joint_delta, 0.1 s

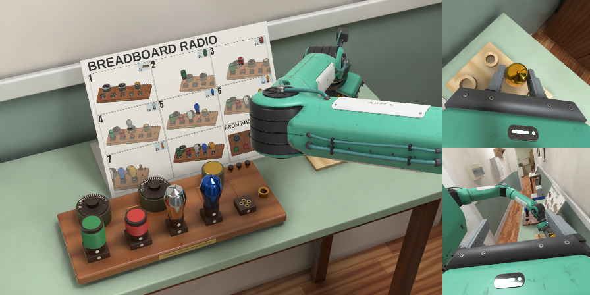R joints 27 37 8 119 -60 79 -29, 481 -226 461, 9 99 -7, 99 -10 -9, 110. L joints 76 30 -100 87 -88 34 -21, 653 13 99, 20 -60 -77, -95 -31 -1, 43. Torso joints 726. Camera -190 1024 1082, 59 -45 -67, -60 -80 1

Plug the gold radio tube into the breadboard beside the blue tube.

R500500500501500500500500 L520515497528478504551488
